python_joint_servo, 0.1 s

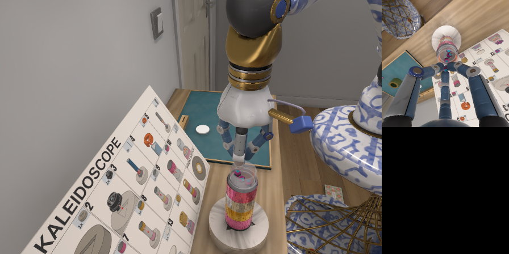R joints -56 35 17 65 -10 81 23, 285 498 1047, 0 0 -100, 66 75 1, 8, tips 0 -11 146, 11 6 146, -10 6 146. Torso joints 498. Base. Camera 158 806 1364, 49 -63 -61, -81 -58 -5
arm.servo_j([-0.974, 0.616, 0.304, 1.135, -0.179, 1.409, 0.404])
arm.gripper.move(0.008)
arm.move_thumb(0.000, -0.011, 0.146)
arm.move_index(0.011, 0.006, 0.146)
arm.move_middle(-0.010, 0.006, 0.146)
torso.move(0.498)
base.move(0.000, 0.000, 0.000)

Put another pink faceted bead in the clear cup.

arm.servo_j([-0.987, 0.592, 0.308, 1.193, -0.175, 1.378, 0.430])
arm.gripper.move(0.000)
arm.move_thumb(0.000, -0.003, 0.142)
arm.move_index(0.001, 0.000, 0.140)
arm.move_middle(0.000, 0.000, 0.140)
